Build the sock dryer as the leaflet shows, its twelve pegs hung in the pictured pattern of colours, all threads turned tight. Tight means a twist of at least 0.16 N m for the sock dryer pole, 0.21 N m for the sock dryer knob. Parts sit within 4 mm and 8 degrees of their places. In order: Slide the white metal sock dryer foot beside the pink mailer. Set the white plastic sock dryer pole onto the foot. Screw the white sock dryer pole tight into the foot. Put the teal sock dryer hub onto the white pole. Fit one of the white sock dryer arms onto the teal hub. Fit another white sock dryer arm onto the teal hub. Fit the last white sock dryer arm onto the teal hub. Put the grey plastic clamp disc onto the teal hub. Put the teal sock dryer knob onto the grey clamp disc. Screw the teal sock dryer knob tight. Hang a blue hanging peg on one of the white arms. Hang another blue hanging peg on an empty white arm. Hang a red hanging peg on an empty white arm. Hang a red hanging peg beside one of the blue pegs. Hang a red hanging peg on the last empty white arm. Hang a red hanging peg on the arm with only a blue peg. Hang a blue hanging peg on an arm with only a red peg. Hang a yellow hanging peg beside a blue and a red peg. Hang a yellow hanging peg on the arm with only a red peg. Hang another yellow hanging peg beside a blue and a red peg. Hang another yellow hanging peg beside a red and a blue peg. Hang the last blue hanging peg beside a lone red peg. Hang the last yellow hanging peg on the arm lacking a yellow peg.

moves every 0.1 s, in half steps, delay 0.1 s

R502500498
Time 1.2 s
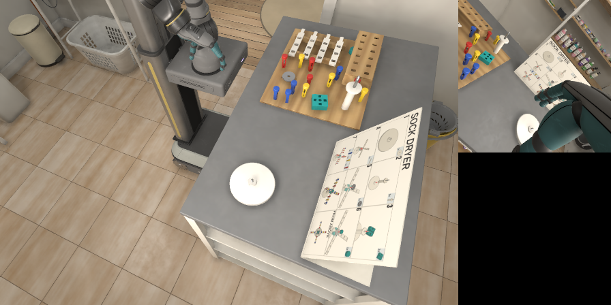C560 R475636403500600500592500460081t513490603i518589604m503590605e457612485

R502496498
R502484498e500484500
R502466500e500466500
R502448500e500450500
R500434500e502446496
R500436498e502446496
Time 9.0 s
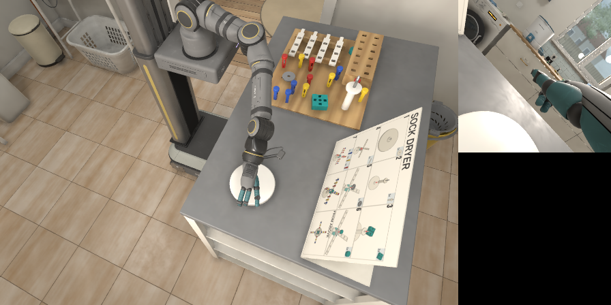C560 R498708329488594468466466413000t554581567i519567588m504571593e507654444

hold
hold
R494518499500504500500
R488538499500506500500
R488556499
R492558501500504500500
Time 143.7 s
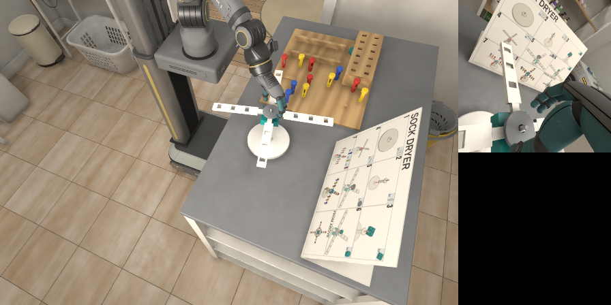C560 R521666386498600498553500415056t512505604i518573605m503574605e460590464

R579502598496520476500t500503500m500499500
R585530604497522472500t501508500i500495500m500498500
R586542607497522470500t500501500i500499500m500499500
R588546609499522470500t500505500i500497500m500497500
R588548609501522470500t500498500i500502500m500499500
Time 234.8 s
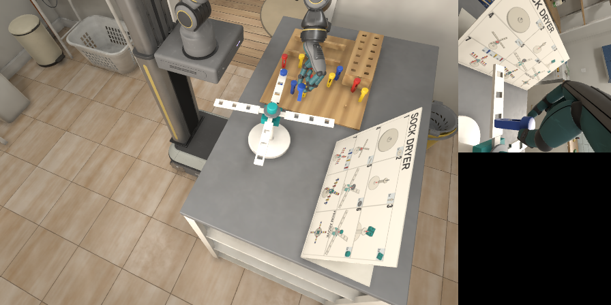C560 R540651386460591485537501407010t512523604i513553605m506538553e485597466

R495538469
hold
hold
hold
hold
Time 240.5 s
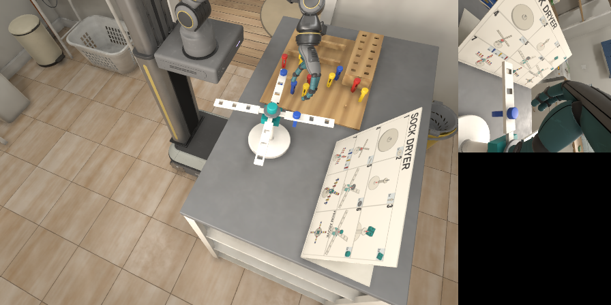C560 R540656394465593486535499406059t513504604i518574605m503578605e483594470

R501534637508502483500t500508500i500495500m500488500
R501544635508502483500t500505500i500495500m500495500
R502552631508502483500m500496500
R502556629508502483500t500503500i500496500m501500500
R502558627508502483500t500499500i500499500m500499500
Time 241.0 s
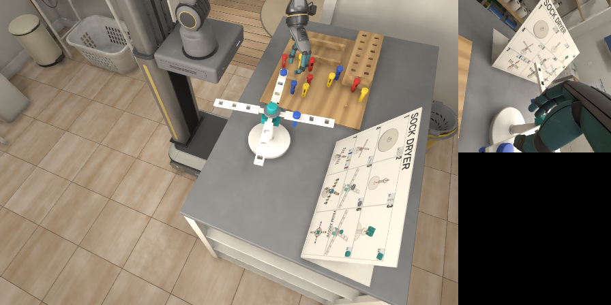C560 R540663423477597490534498406036t512515604i518564605m503565605e472589479

R500560627508502483500t500501500i500498500m500499500
R500562627509502485500i500501500
R500562627509502485500m500499500
R502562627507502485500i500501500
R502562625507502485500
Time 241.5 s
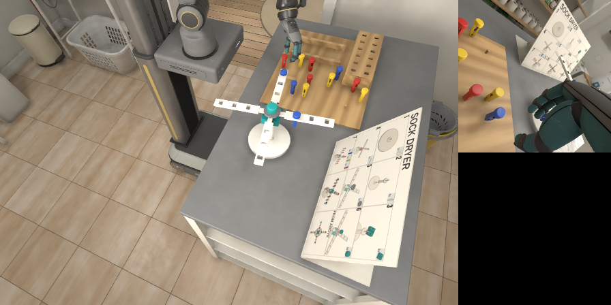C560 R541675450489599495532499405034t513516604i518562605m503563605e468588483

R501564619507502485500
R499564592507500487500
R500564560
R499548530
R501528512502500498500
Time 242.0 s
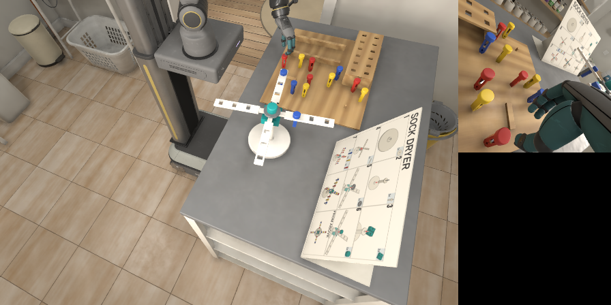C560 R541689472499600499532499405034t513516604i518563605m503563605e473589486

R500510502
hold
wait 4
R500500496
hold
hold
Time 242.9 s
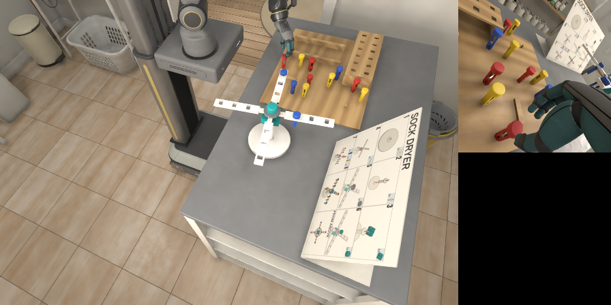C560 R541692474500600500532500405034t513516604i518563605m503563605e476590487

hold
R500514500
R500530502t500503500i500497500m500498500
R500542502t500508500i500491500m500492500
R500540500t500501500i500498500m500499500
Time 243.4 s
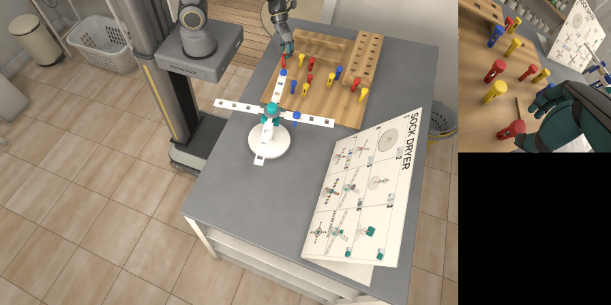C560 R541695474500600500532500405031t513518604i518561605m503562605e477590487

R500528498t501506499i500496499m500498500
Rt500503500i500496500m500497500
Rt500504500m500495500
Rt500503500i500496500m500495500
Rt500501500i500499500m500500499
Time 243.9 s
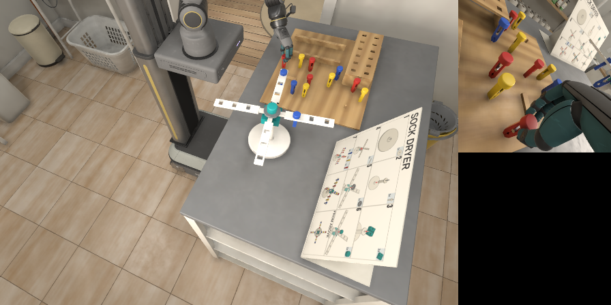C560 R541700474500600500532500405020t513523604i518555606m503556605e482592487

Rt500504499i500497499m500500499
R500488496t501509498i500494498m500499499
R501464492500498500500
R503440470500494500500t501509498i499493498m500498500
R504424440500486500500m500498500
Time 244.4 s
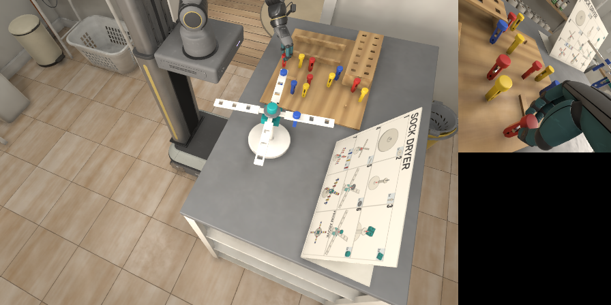C560 R541697473500600500532500405017t513525604i518554605m503555604e480591487

R506418410500478500500i499493498
R508416394500474500500t501509497i500492498m500498499
R507416388500472500500
R507416386500472500500
R507414384498470500500m500498500
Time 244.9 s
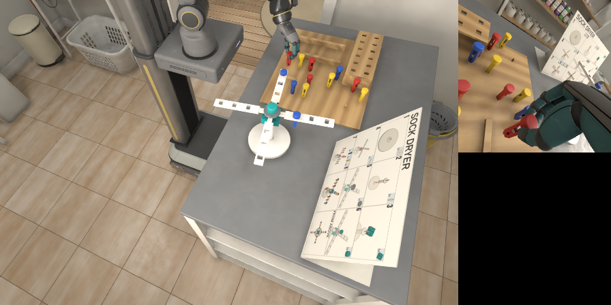C560 R542680455500600501547501411016t512525604i518554605m503554604e466587484

R509414384498470500500
R509414386498470500500
R509416386498472500500
R509416386498472500500
R509416386498470500500
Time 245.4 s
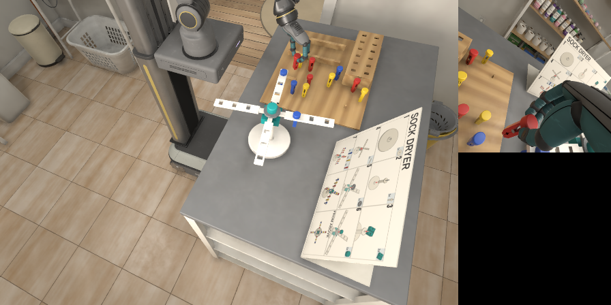C560 R544663432500600501563500423016t512525604i518554605m503554605e460587482

R509416386498470500500
R509416386498470500500
R509418386498470500500t502509498i499493498
R509418388500470500500
R509418388500470500500
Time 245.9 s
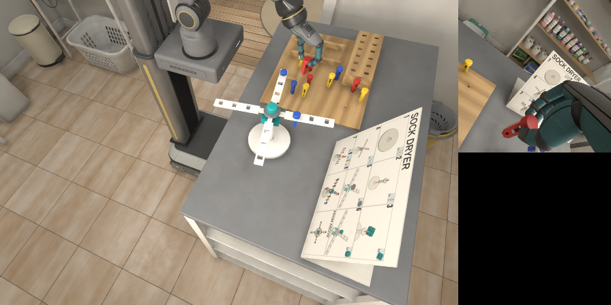C560 R546645408500600500578500437016t512525604i518554605m503554605e467588477

R509418388500470500500
R510428398498474498500
R508450416498478498500
R505472444498484498500
R503488468
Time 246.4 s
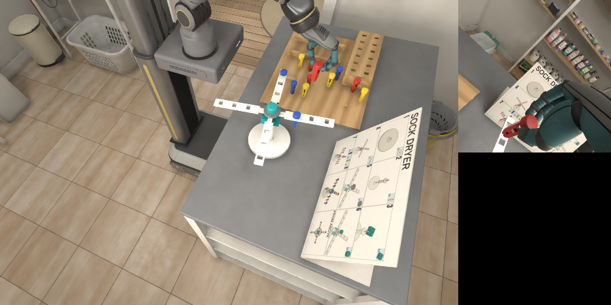C560 R548631388500600500588500453016t513525604i518554605m503554605e480595463

hold
R500498496500500500500
hold
hold
R484492502500496500500
R463490507500492500500
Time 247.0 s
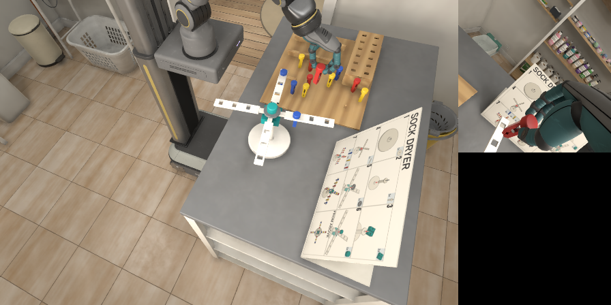C560 R548630385500600500589500455016t513525604i518554605m503554605e482598459

R428502513500484500500t502509498m500497499
R404522517500478500500
R386538519500474500500
R380546521500472500500
R377548523502472502500
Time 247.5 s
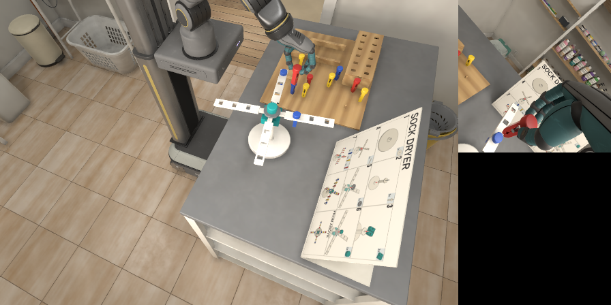C560 R532633388501600499594499467016t513524604i518554605m503553605e473593463

R377548523502472502500
R378548521502472502500
R378548521502472500500
R378548521502472500500
R379548523502472500500
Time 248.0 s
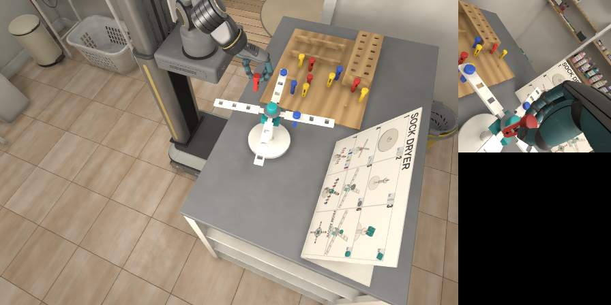C560 R506643392501600500599499487016t513524604i518554605m503553605e464589469

R380548521500472502500
R386546519500472502500
R412546516502478502500
R441544510502486502500
R471532505
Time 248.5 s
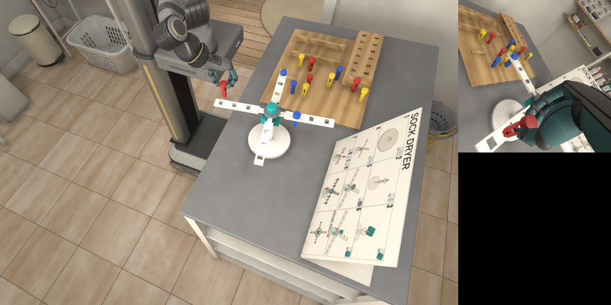C560 R483653397501600500600499505016t513524604i518554605m503553605e460589469

hold
R498506500
Rt500509498
hold
hold
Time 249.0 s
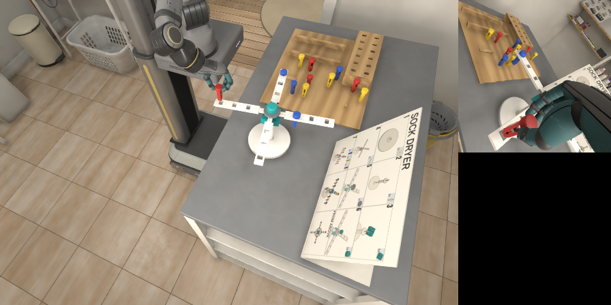C560 R481656397500600500600500507016t513524604i518554605m503553605e460589467

hold
hold
R502500500
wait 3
R502506500496498498500
R500514500492496495500
R500524500492496495500
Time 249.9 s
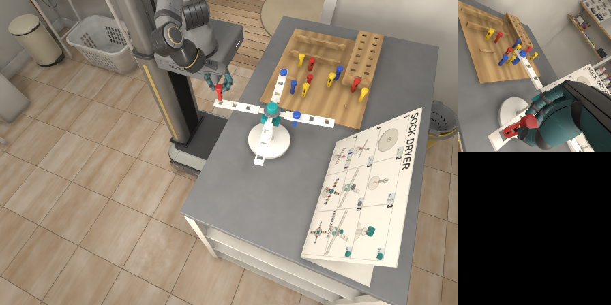C560 R481657397500600500600500507016t513524604i518553605m503553605e460589467

R500532500
R500544498
R500554498t501507498i499495499
R500560498t500502500i500498500m500499500
R502556500t500499500i500501500m500501500
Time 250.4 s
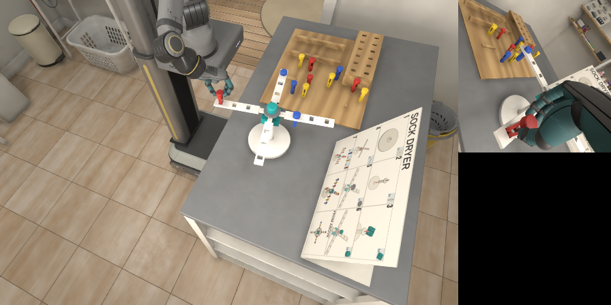C560 R481664397502600496600498509016t513524604i518554605m503553605e460590466

R502540500t500499500i500501500m500502500
Rt500498500i500502500m500502500
Rt500498500i500503500m500503500
Rt500495500i500505500m500505500
Rt500494500
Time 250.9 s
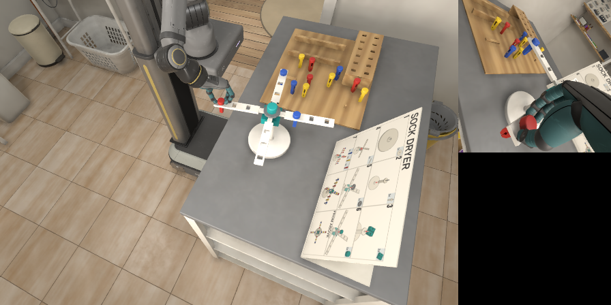C560 R481671397502600496600498509021t513522605i518556606m503556605e461591463

Rt500494500
hold
Rt500499500
Rt500501500
R502484500t501500500i500504499m501503500
R502458500
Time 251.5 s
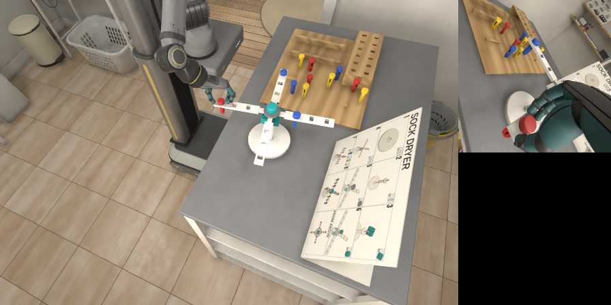C560 R481671397502600496600498509031t512516605i518560606m503560605e461591463

R510424505t500499500
R521398514500498500500i500501500
R541394530i500499501
R564410550502496500500
R579440562502494500500i500499500
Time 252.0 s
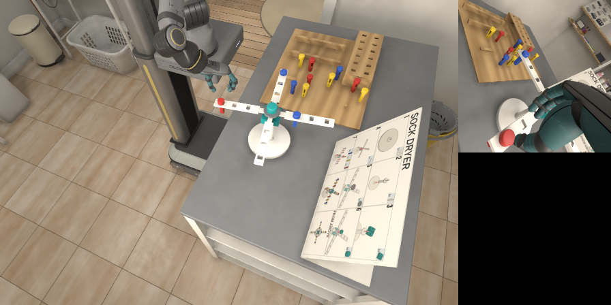C560 R483657399502600496600498509034t513516605i518563605m504563605e459588470

R582470564502494500500
R584494564502494500500
R592510571502494500500
R601522578502494500500
R609532585502492500500
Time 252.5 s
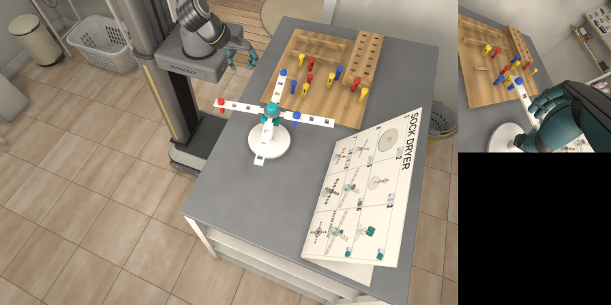C560 R500650412502600497599499513034t513516605i518562605m504563605e456587481

R609542585502492500500
R607550582
R605556582500494500500
R605560582500494500500
R605562582502492500500
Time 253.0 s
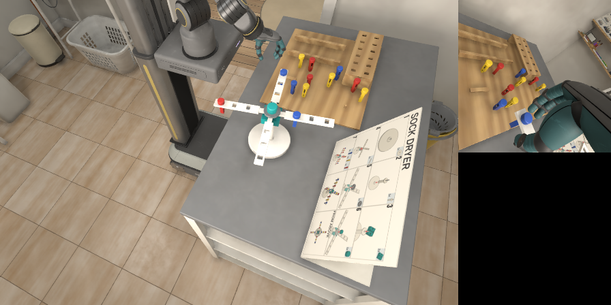C560 R522659430501600498598499518034t513516605i518562605m504563605e455587484

R605562580502492500500
R603564580
R603564580500494500500
R603564580500494498500
R603564580502492498500
